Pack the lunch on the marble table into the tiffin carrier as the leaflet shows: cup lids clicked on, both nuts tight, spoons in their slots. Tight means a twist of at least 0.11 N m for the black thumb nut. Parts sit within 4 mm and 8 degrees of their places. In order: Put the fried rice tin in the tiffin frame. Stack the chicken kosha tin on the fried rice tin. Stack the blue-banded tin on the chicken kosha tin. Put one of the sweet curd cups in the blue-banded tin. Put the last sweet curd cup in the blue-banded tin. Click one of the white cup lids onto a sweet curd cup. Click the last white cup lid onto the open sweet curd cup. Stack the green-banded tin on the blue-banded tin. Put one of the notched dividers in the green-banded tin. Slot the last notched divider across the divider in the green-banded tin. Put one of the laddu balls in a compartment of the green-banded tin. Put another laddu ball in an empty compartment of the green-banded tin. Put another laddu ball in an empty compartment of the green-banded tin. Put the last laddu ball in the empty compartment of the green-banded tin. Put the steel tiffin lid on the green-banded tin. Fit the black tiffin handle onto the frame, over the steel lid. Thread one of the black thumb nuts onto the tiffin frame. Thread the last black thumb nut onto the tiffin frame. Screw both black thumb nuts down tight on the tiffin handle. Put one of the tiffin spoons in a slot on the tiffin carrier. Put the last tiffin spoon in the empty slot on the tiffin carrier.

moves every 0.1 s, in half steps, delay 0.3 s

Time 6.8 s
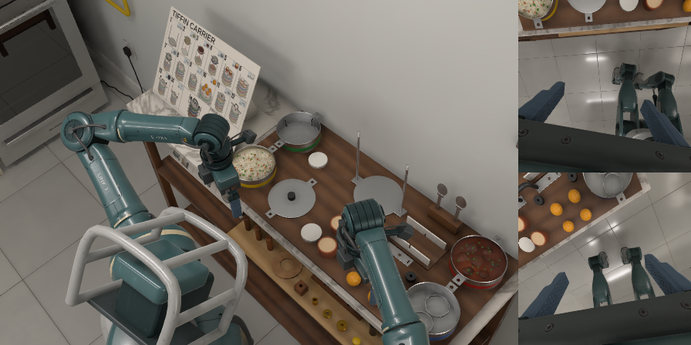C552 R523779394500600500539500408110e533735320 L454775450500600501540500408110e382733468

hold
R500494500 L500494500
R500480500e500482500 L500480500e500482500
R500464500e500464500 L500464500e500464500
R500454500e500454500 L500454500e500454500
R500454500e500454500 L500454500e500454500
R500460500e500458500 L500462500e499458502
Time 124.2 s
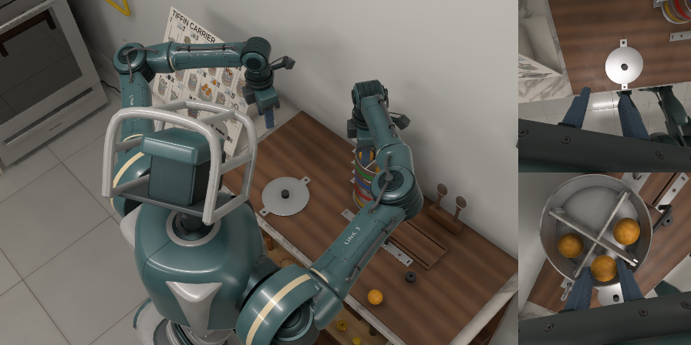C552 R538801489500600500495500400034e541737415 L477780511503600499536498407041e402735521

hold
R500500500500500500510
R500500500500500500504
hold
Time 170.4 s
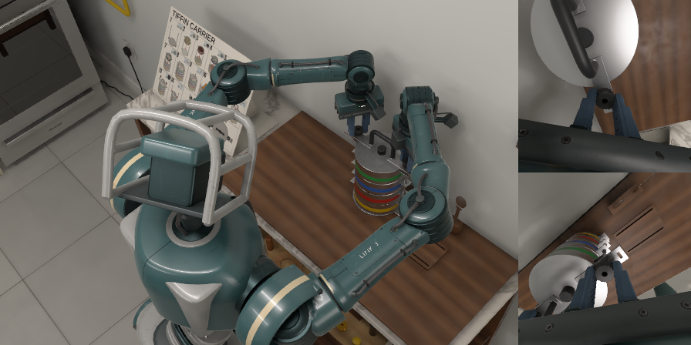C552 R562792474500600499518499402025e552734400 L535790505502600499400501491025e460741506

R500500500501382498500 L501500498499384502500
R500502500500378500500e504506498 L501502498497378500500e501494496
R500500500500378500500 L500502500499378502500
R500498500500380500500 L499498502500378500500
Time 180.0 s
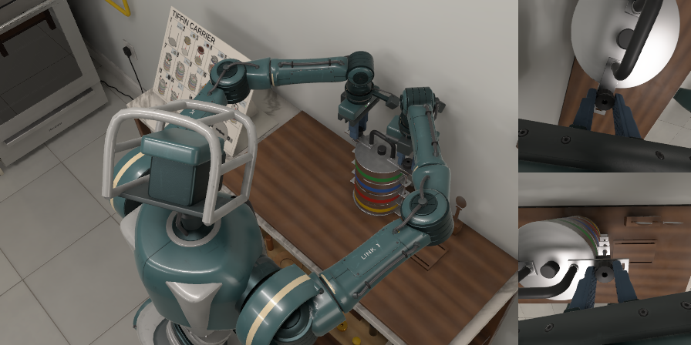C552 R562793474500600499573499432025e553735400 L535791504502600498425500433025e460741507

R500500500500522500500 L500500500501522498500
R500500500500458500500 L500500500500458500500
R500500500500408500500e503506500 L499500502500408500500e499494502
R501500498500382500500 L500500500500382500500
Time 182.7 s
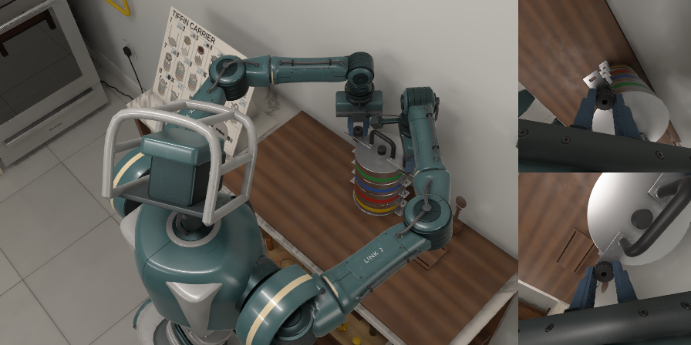C552 R562793474500600499501501600025e553740400 L535791504502600499600498490024e459737506

R500500500500622500500 L501500498501622498500
R500500500500622500500 L501500498501622498500
R502500501500622500500e497492500 L501500498501622498500
R502500501502622501500 L501500498501622498500
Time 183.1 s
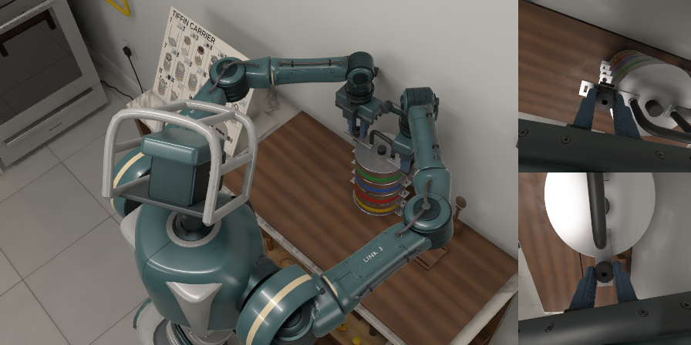C552 R562793474500600499570500571024e553738400 L535791504502600499564498423024e459739506

R502500501502622501500e497490500 L501500498501622498500e499500502
R502500501502622501500 L501500498501622498500
R502500501502622501500 L501500498501622498500
R502500501502622501500e497490500 L501500498501622498500e499502502
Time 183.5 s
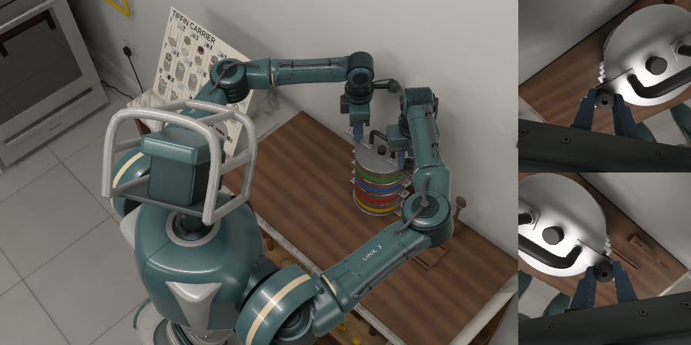C552 R562793474500600499600500491024e553737400 L535791504502600499482499402024e460741507

R502500501502622501500 L501500498501622498500
R502502501502614501510 L501500498501614498510
R502500501502574501509 L501500498500574497509
R500500500500524500500 L501500498500522497500
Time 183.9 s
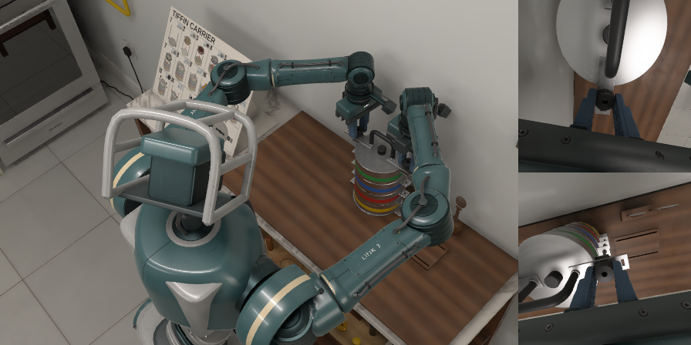C552 R562793474500600499556499417024e553735400 L535791505501600499413501451024e460741507

R500500500500458500500e500496500 L500500500501458498500e494492500
R500500500500406500500 L500500500500408500500
R501500498500382500500 L500498500500382500500
R500502500500380500500e503508500 L500500500499378502500e500496497
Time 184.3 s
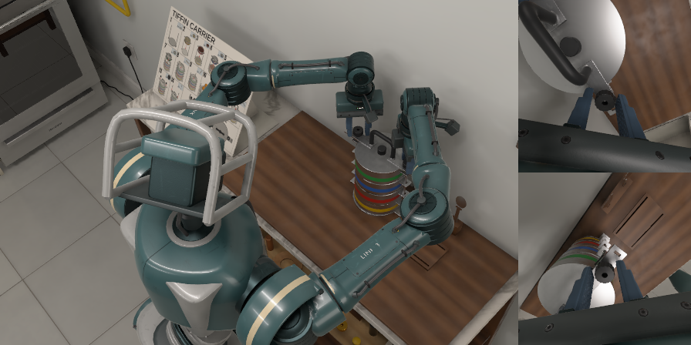C552 R562793474500600499506499400033e552735400 L535791504502600498400502502033e460742507

R500502500500378500500 L500500500499378502500
R500498500501378498500 L500500500497380500500
R501500498501380498500e503506500 L500500500498380499500e499492502
R500500500498378499500 L500502500500378500500
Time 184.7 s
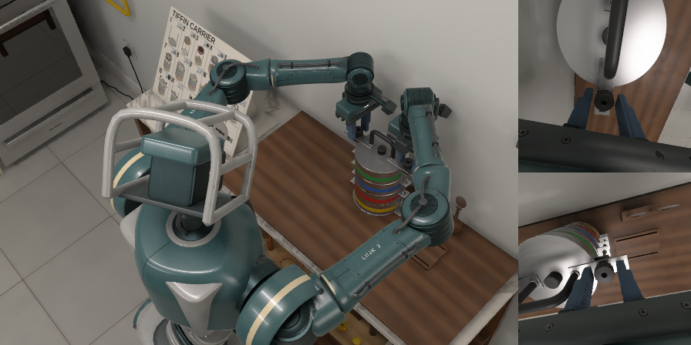C552 R562793474500600499573500432033e553736400 L535791504502600499426501433033e460741507

R500500500498378499500 L500500500499378502500
R500500500500378500500e500506500 L500500500497378500500e503492500
R500500500500380500500 L500500500499378502500
R500498500501378498500 L500498500499378502500
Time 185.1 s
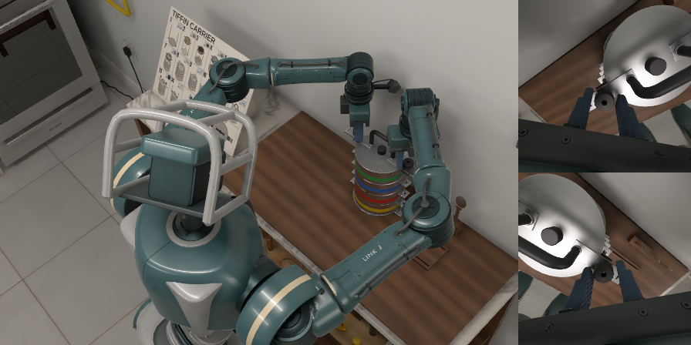C552 R562793474500600499599500512033e553737400 L536791504503600499503499400033e459740507

R500500500501378498500e500504500 L500500500500378500500e500492500
R502502501500386500484 L499500502500386500484
R500500500500428500500 L500500500498426499500
R500500500500478500500 L500500500498478499500
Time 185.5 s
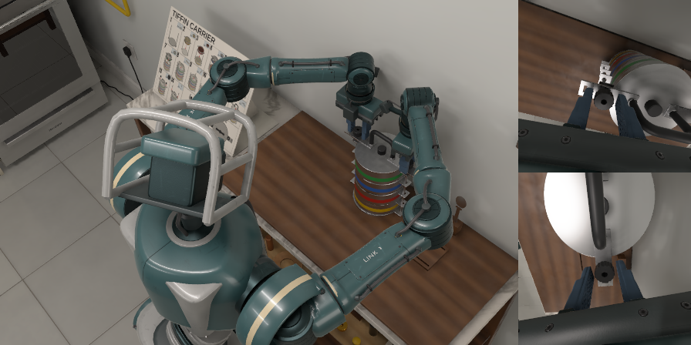C552 R562793474500600500554500584033e554739400 L536791504502600499579498439033e460739506

R500500500500542500500 L500500500500542500500
R500500500500592500500e498492499 L500502500500594500500e500502500
R500500500500618500500 L500502500501618498500
R500500500500622500490 L500502500501622498490
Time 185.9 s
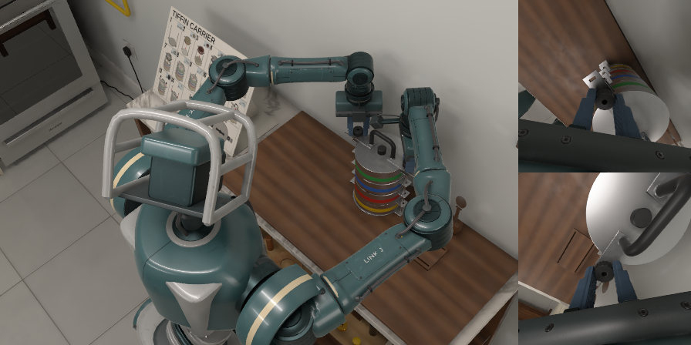C552 R562793474500600499503501600025e554740400 L535791504503600499599497488025e459738506

R500500500500622500500e499492502 L501502498501622498500
R500500500500620500500 L501502498501622498500
R500500503502622501500e497490500 L501502498501622498500e502502501
R500500503502622501500 L501502498501622498500
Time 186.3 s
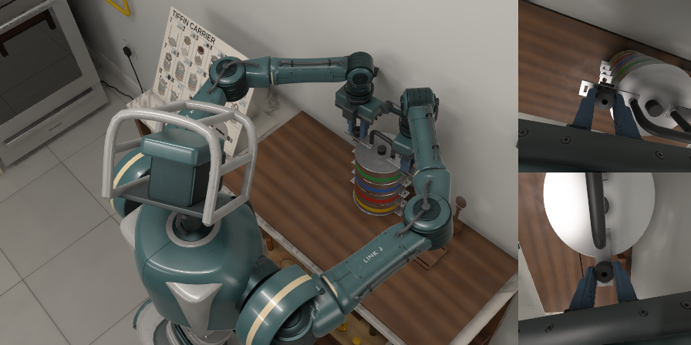C552 R562793474500600500571500571025e553739400 L535791504502600499564498423025e459739507

R502500501502622501500 L501502498501622498500
R502500501502622501500e499492502 L501502498501622498500e502504501
R502500501502622501500 L501502498503622500500
R502500501502622501500e497488500 L501502498503622500500
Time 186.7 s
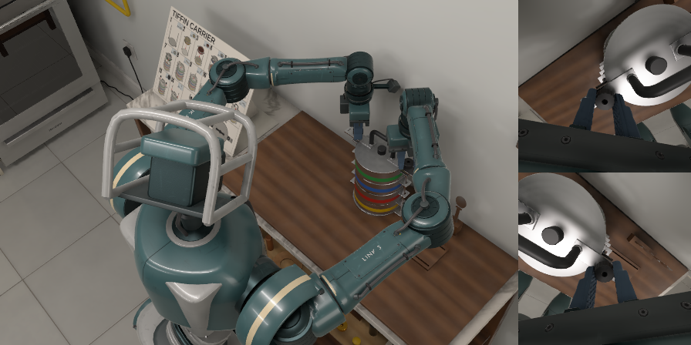C552 R562793474500600499600499490025e553737400 L535791504503600499482499402025e459740507

R502500501502622501500 L501502498501622498500
R502502501502614501510 L501502498501614498510e499504502
R503500500502574501508 L501500498501574498508
R503500500502524501500 L501500498501522498500
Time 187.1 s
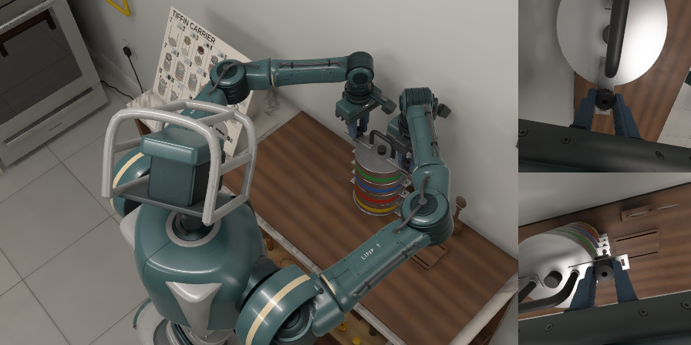C552 R562793474500600499556499417025e553735400 L535791505502600499413501451025e460741507

R502500501500458500500 L500500500500458500500
R500502500500406500500e500504500 L500500500500408500500e500494500
R500502500500382500500 L500500500500382500500
R500500500500378500500 L500498500500378500500
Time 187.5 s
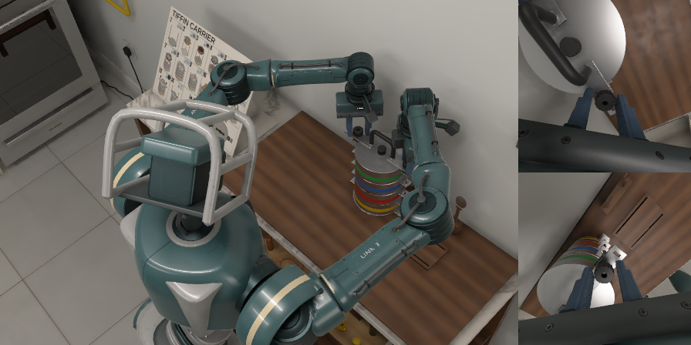C552 R562793474500600500506500400033e552734400 L536791504502600499400502502033e460742507

R500500500500378500500e503508500 L500500500497378500500e498496499
R500500500500380500500 L500502500497380500500
R500498500501380498500 L500500500497378500500e497494500
R500500500501378498500 L500500500499378502500
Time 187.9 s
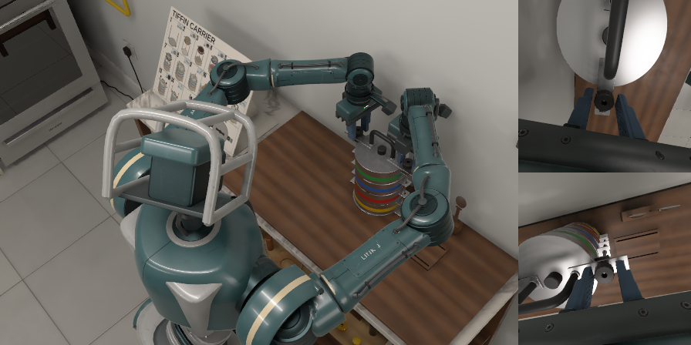C552 R562793474500600499573500432033e553736400 L535791504502600500426501433033e460741507

R500500500500378497500e500504500 L500500500500378500500e500490500
R500502500498378499500 L500500500500378500500
R500498500500378500500 L499498502499378502500
R500500500500378500500e500504500 L500500500497378500500e501492498
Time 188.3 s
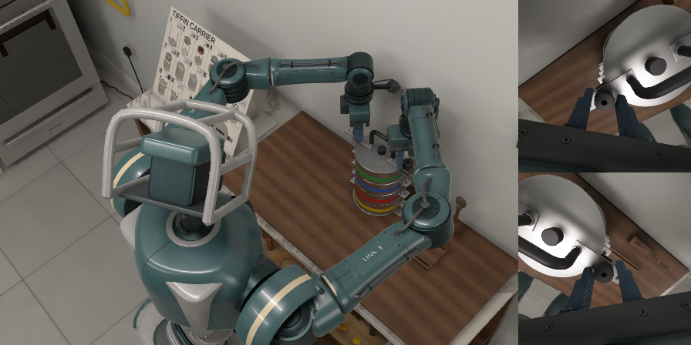C552 R562793474500600500599500512033e553738399 L535791504502600499504499400033e460740507

R500500500501378498500 L501502498498378499500
R499500502501386498484 L500500500500386500484
R500500500500426500500 L499498502499426502500
R500502500498470499500 L500500500500470500500
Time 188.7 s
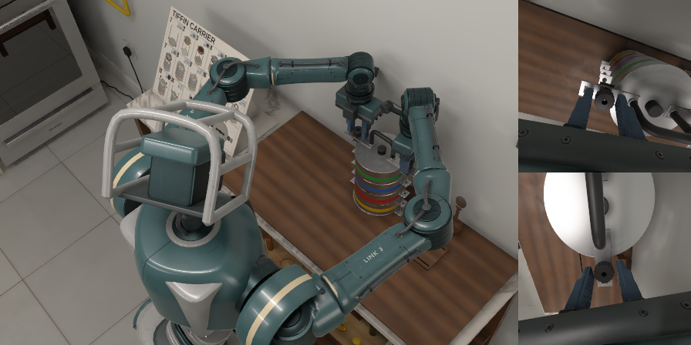C552 R562793474500600499554501584033e553739400 L535791504502600499579498439033e460739506

R500500500
R500500500500500500500
hold
R500500500 L500500500500500500490
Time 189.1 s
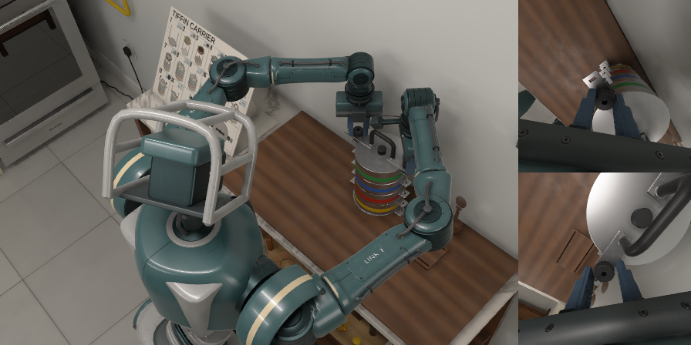C552 R562793474500600500501500600033e554740400 L535791504502600499599498490025e459738506

hold
hold
R500500500500550500500e498490499 L500500500500550500500e500498500
R500500500500598500500 L500500500500598500500
R500500500500618500500 L500500500500620500500
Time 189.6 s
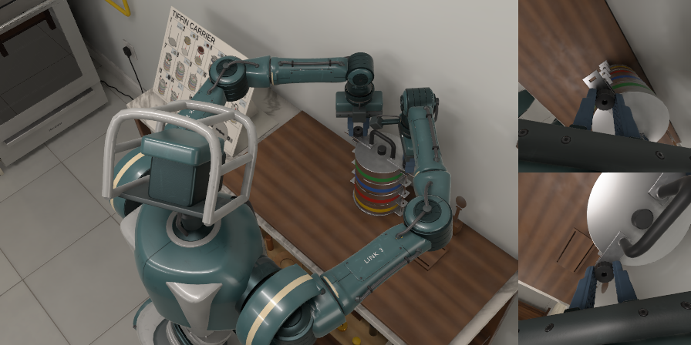C552 R562793474500600499501501600025e554740400 L535791504502600499600498490024e459738506

R500500500500620500490e500494500 L500500500501620498500e499506502
R500500500502622501500 L501500498501620498500
R500500500502622501500e499488502 L501500498501622498500
R500500500502622501500 L501500498501622498500
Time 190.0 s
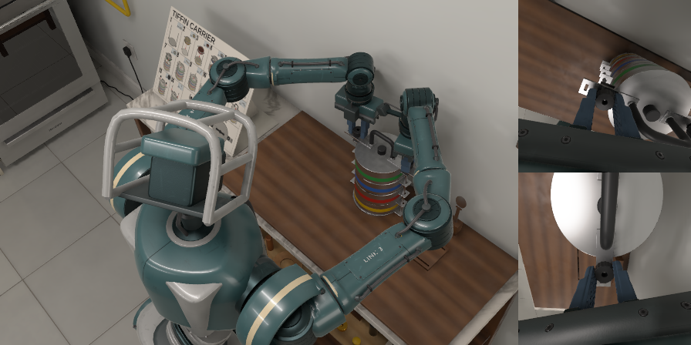C552 R562793474500600499562500578025e553739400 L535791504502600499572498431024e459739506

R502500501502622501500 L501500498501622498500e499504502
R502500501502622501500 L501500498501622498500
R502500501502622501500 L501500498501622498500e503502500
R502500501502620501500 L501500498501622498500
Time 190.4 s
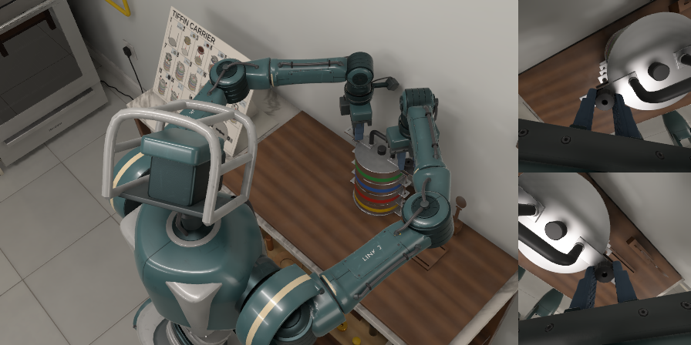C552 R562793474501600499600499502024e553737400 L535791504502600499493499400024e459740507

R502500501502622501500e497490500 L501500498501622498500
R502500501502622501500 L501500498503622497500
R502500501502616501510 L501500498503616497510e499498502
R502500501502576501509 L501500498501576498509
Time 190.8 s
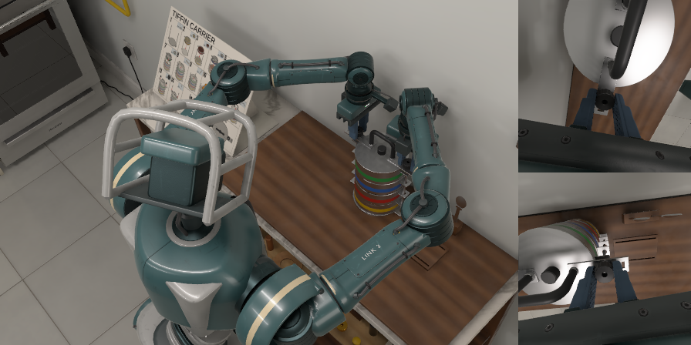C552 R562793474501600499566499424024e553736400 L535791505502600498419500442024e460741507

R500500500502522501500 L501500498501522498500
R500500500502458501500e503500497 L500500500500458500500
R500500500500408500500 L499500502500408500500
R500500500500384500500e501504498 L500500500498382499500
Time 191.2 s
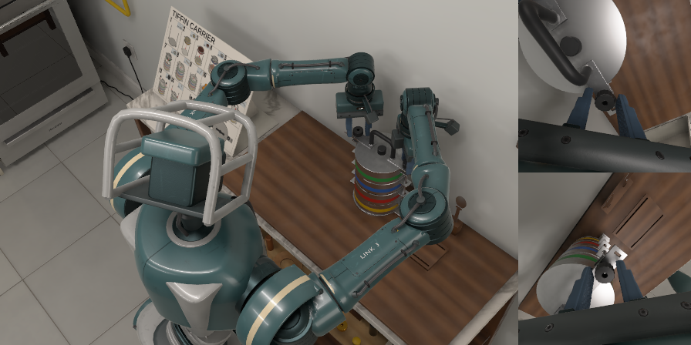C552 R562793474500600499505499400033e552735400 L536791504502600499400502503033e460742507

R500502500500378500500 L500500500498378499500
R501500498501378498500 L500500500499378502500e503492497
R501500498501378498500 L500500500499378502500
R500500500498378499500e499504502 L501500498499378502500
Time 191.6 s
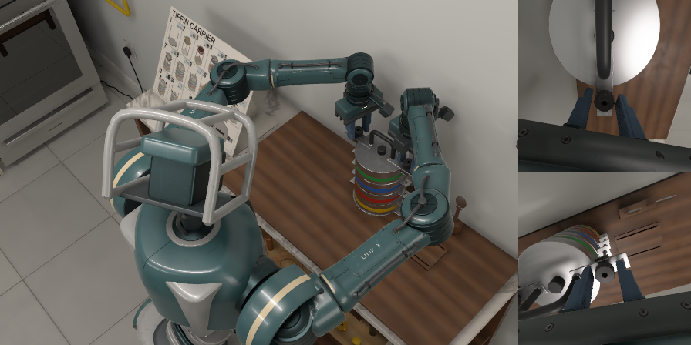C552 R562793474500600499565500424033e553735400 L535791504503600499419502442033e459741507

R499500502498378499500 L500500500498378499500
R499500502500380500500 L499500502500380500500e497492500
R501500498500378500500 L499500502499378502500
R501500498501378498500e503504497 L501498498497380500500
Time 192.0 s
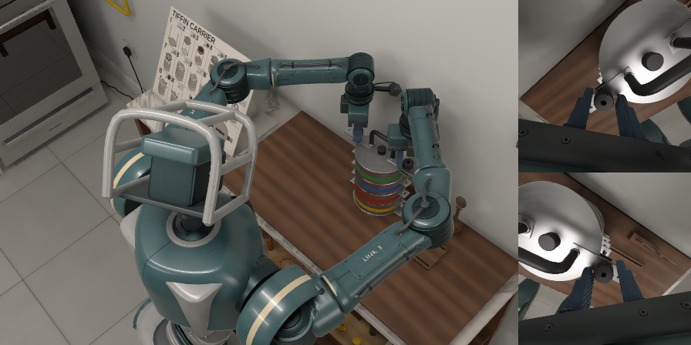C552 R562793474500600499600500502033e553737400 L536791504502600499493499400033e460740507

R500500500501378498500 L501500498497380500500e498494499
R500500500500380500500 L499500502500378500500
R500500500498388499484 L500500500500386500484
R500502500500426500500 L500502500500426500500
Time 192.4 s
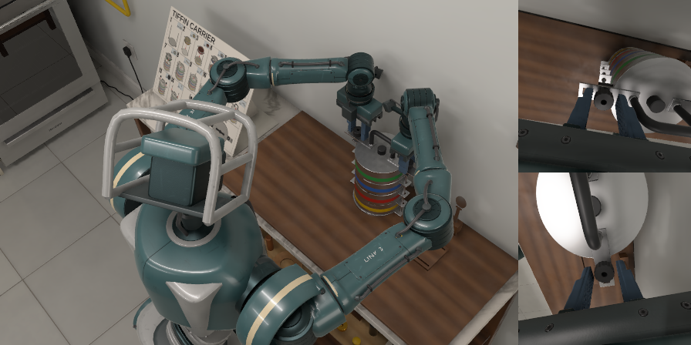C552 R562793474500600500562500578033e554739400 L536791504502600499572497431033e460739507

R499500502500478500500 L500500500500478500500
R500500500500542500500e498490499 L500500500500542500500e501496498
R500500500500592500500 L500500500500594500500
R500500500500618500500 L500500500500618500500
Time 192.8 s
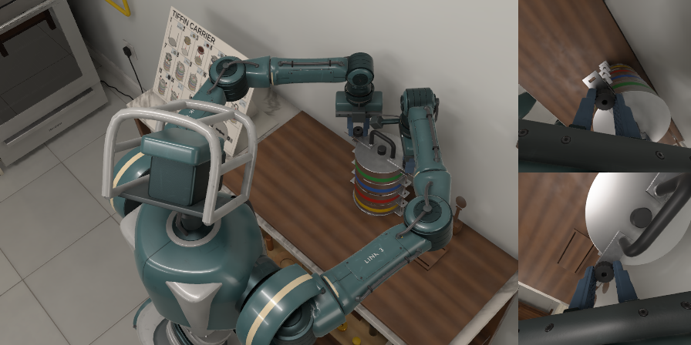C552 R562793474500600499502501600025e554740400 L535791504502600499599497489025e459738506

R500500500500618500490e498494499 L500500500501616498490e500504503
R500500500500590500500 L502500501501590498500
R500500500500560500500 L503500500501560498500
R500500500500544500500 L503500500500544500500
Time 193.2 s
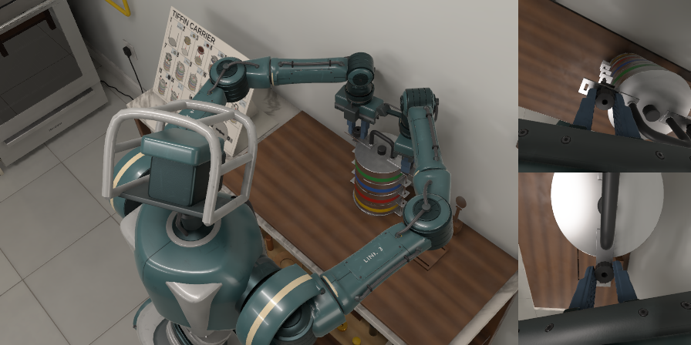C552 R562793474500600499562501578025e553739400 L535791504502600499573498431024e460739506

R500500500500542500500 L501500498500542500500
R502500501502542501500 L501500498501542498500
R502500501502542501500 L501500498501542498500
R502500501500540500500e497492500 L501500498500540500500
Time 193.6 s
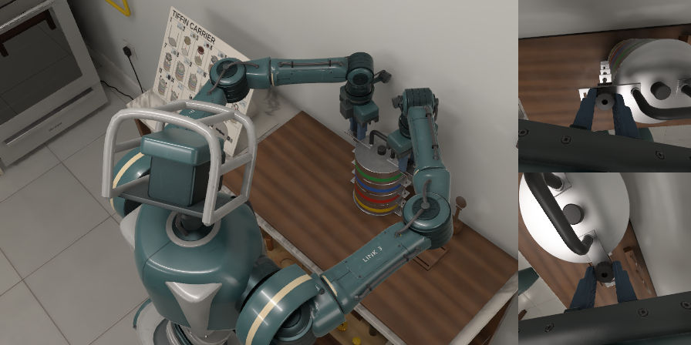C552 R562793474500600499589500545024e553738400 L535791504502600499537498407024e460740506

R502500501500540500500 L501500498500542500500
R502500501500540500500 L501500498500542500500e501496498
R502500501500542500500 L501500498500542500500
R502500501500542500500 L501500498500540500500
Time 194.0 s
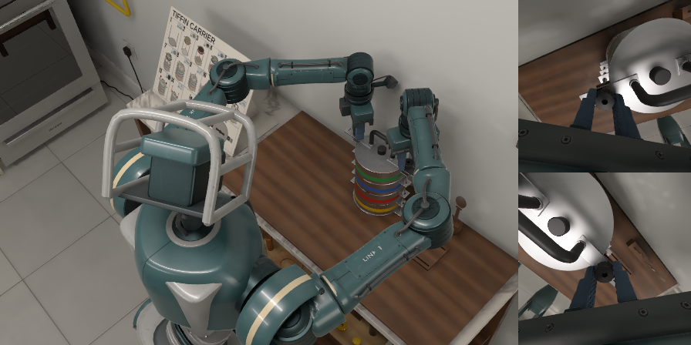C552 R562793474500600499599500517024e553738400 L535791504502600499508499400024e459740507

R502500501502542501500 L501500498500540500500
R502498501502542501500 L501500498501542498500
R502498501500542500500 L501500498501542498500
R502498501500540500500e497492500 L501500498500542500500
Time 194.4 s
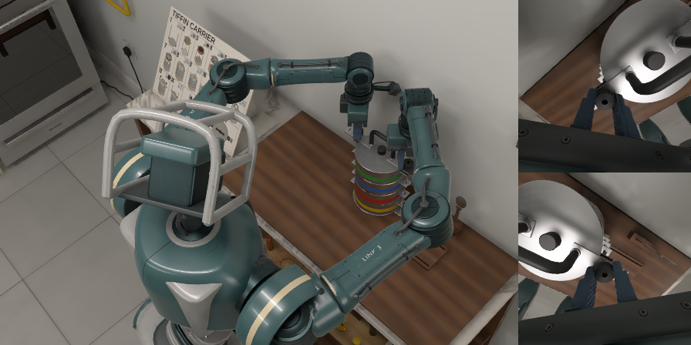C552 R562793474500600499599500488024e553737400 L535791505502600499479499402024e460740507

R500500500500486500500 L500500500500486500500
hold
hold
hold
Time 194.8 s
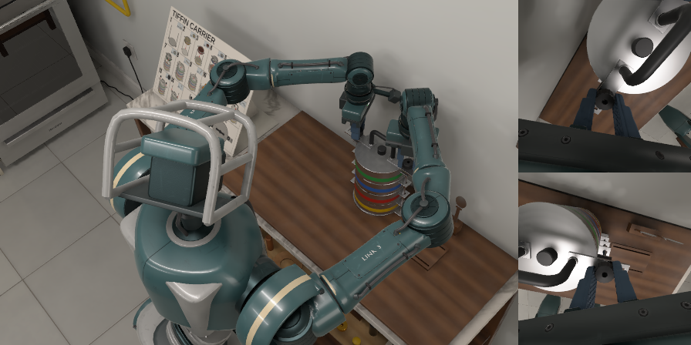C552 R562793474500600499593499463024e553737400 L535791505502600499454500411024e459741507

hold
R500498500500534500500 L501498498500536500500
R502496501502572501500 L501496498500572500500
R502494501502590501500 L501496498501590498500e500498500
R502494501502592501500 L500496497501592498500
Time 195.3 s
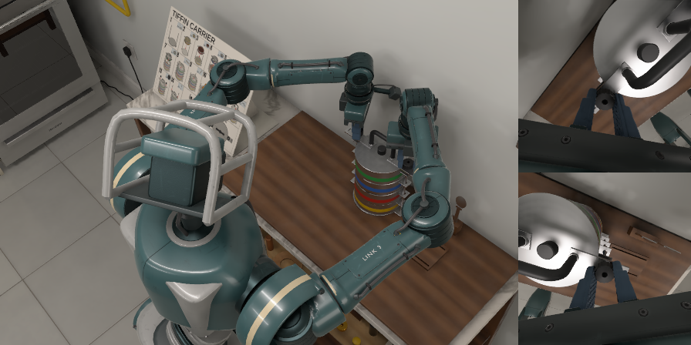C552 R562793474500600499597499475024e553737400 L535791505502600499467500406024e459741507

R502494501500592500500 L500496497501592498500
R503494500500586500500e497488497 L500496497501586498500
R503494500501556498500 L500496497501556498500
L500496497
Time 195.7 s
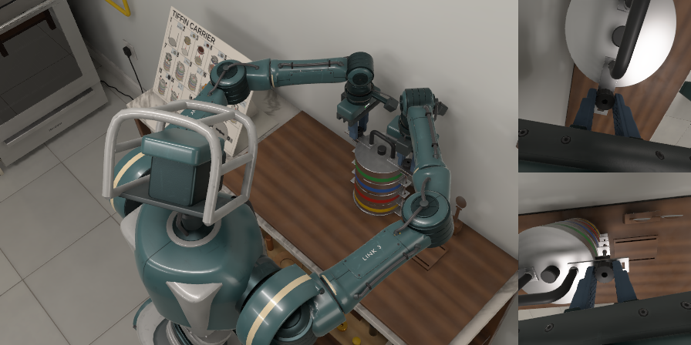C552 R562793474500600499569499427024e553737400 L535791505502600499421501438024e459742507

R503494500501506498500
hold
R500500500500500500500 L500500500500500500500
hold
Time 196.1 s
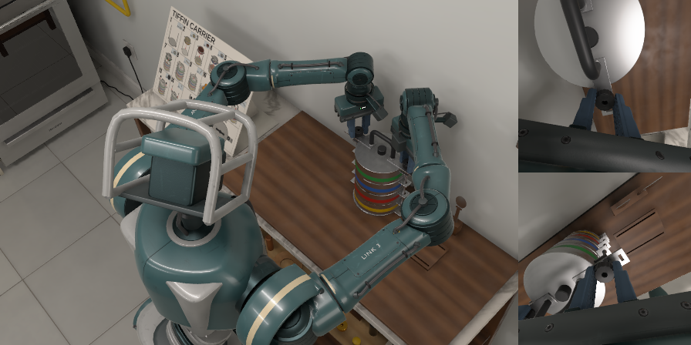C552 R562793474500600499535499406024e553736400 L535791504503600499404502474025e459742507

hold
hold
R498500499500500500510 L500500500500500500510
hold
hold
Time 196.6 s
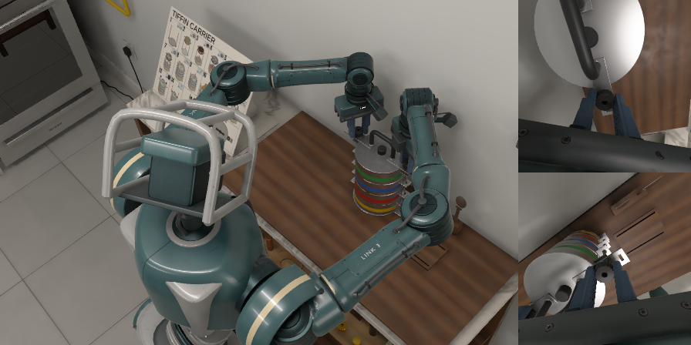C552 R562793474500600499535499406024e553736400 L535791504503600499404502474025e460742507

hold
hold
hold
hold
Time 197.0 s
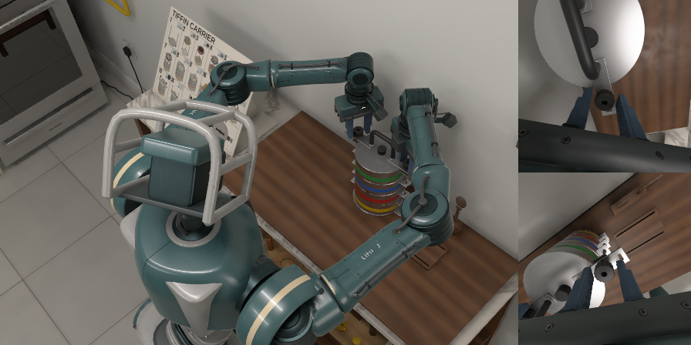C552 R562793474500600499535499406034e553736400 L535791504503600499404502474035e460742507

hold
R502498501 L498498499
R503480500 L498480499500502500500
R503456500501502498500 L498454499
R500424500 L491430498500496500500
R501404498500500500500 L480420496500486500500
R529414493503486497500 L457438495500464500500
R565440484505468491508e499474486 L433470493499442502505e440478533
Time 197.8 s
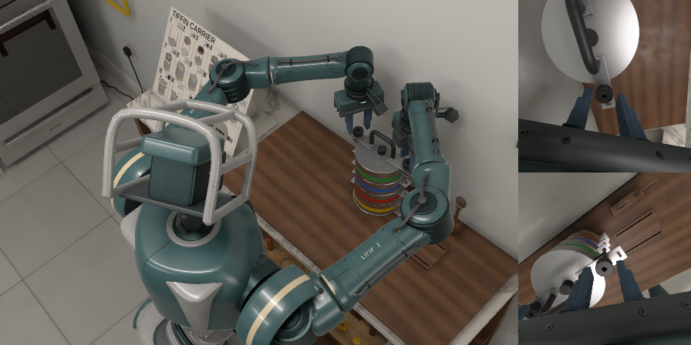C552 R562787474501600499534499406034e552734400 L535785504503600499403502474035e459740507

R596474476507454485500e512488473 L417494490499428502500e424488543
R603500477509448484500 L411500488499426502500e420492540
R578534482506464490500 L411500488499426502500
R542562491504484495500 L411500488499426502500
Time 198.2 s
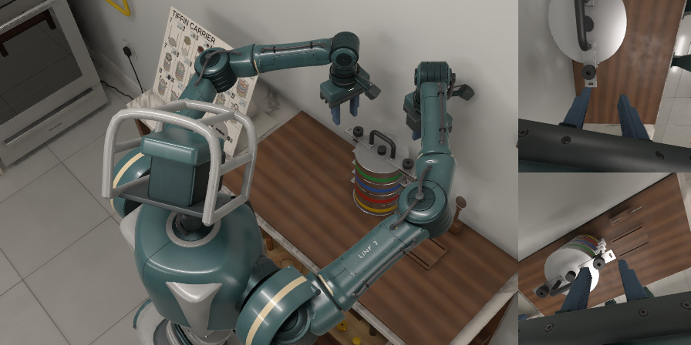C552 R571772472504600502547500412042e551727399 L524774503503600499416502446040e452734510

R513580498 L411502488497424500500
R503582500 L409502486497424500500
R500582500 L409500486499424502500e419494513
R500582500 L411500488497426503500e420496508
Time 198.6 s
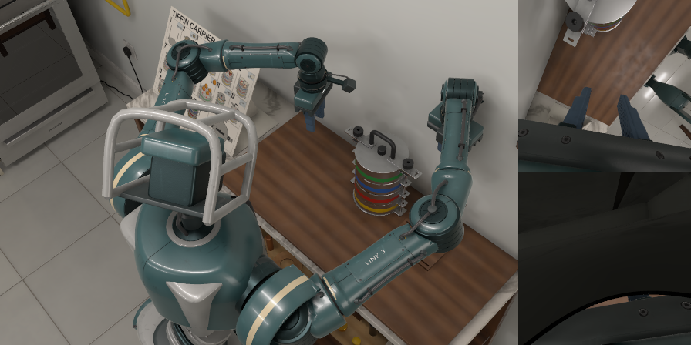C552 R585780468509599508565500424042e555731393 L506774500503600500455501411040e435733518

R499572502 L411502488496426502500e418500504
R499558502 L410502489499426502500e416502500
R500534500 L408500488499424502500e414504496
L412500486499426502500e420510493
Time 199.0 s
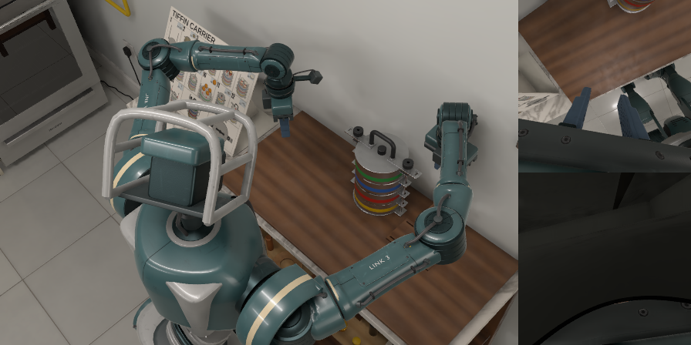C552 R585798468509599508565500424042e557739392 L487774498503600499508499400040e418733521

R500502500 L432508490499442502500e433512493
L455518494499464502500
L480514496499482502500
L493506499
